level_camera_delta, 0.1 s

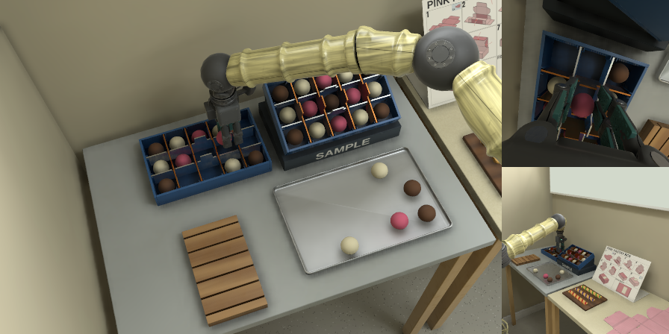R -122 1156 850, 1 100 0, 31 0 -95, 38. Base. Camera 2100, -5 84 54, 100 6 0

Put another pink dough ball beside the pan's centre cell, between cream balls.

R500502500500500501499 B500500500
